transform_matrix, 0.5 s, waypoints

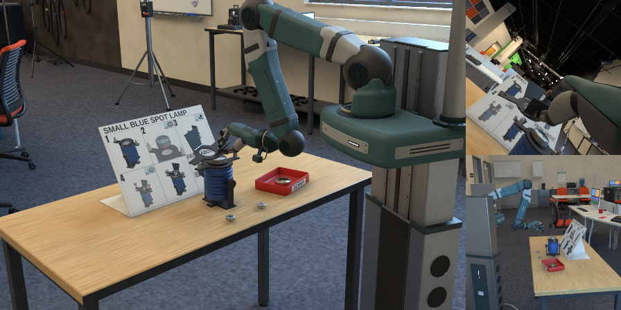R 310 -365 224, 42 -62 -66, 32 -58 75, 0, tips 15 38 124, 21 49 125, 4 54 125. Base. Camera 846 1191 745, -33 -89 -31, -94 35 -2
matrix: 0.847 0.320 0.425 0.310 0.530 -0.584 -0.615 -0.365 0.051 0.746 -0.664 0.224; gripper: 0.000; thumb: 0.015 0.038 0.124; index: 0.021 0.049 0.125; middle: 0.004 0.054 0.125
base: 0.000 0.000 0.000

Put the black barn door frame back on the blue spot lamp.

matrix: 0.915 0.215 0.341 0.267 0.399 -0.604 -0.690 -0.429 0.058 0.768 -0.638 0.212; thumb: 0.018 0.054 0.118; index: 0.020 0.043 0.123; middle: 0.004 0.051 0.123
